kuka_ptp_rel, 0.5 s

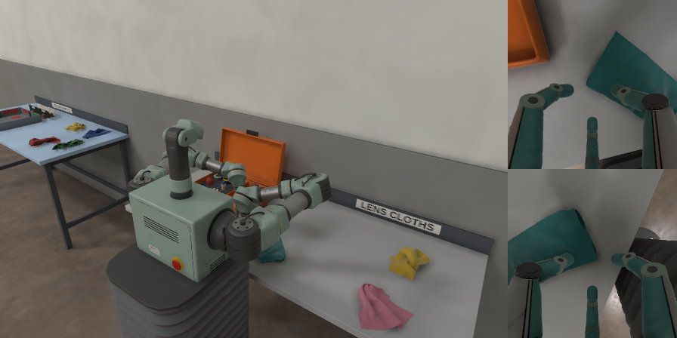R joints 94 12 -109 128 -133 104 98, 348 -52 80, 13 -17 -98, -96 23 -17, 64, tips 0 -40 147, 35 20 146, -35 20 147. L joints 89 34 -102 108 -125 81 -17, 507 109 78, 17 -14 -98, 31 -93 18, 64, tips 0 40 147, 35 -20 147, -35 -20 146. Torso joints 375. Base. Camera -569 -685 966, 74 52 -43, 58 -81 1

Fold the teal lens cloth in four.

R: PTP_REL {A1 4.56, A2 6.65, A3 -2.11, A4 -4.25, A5 5.80, A6 -8.21, A7 -26.99}
R: GRIP(64.4)
L: PTP_REL {A1 -0.08, A2 0.11, A3 2.07, A4 4.32, A5 -2.68, A6 7.36, A7 20.05}
L: GRIP(64.2)
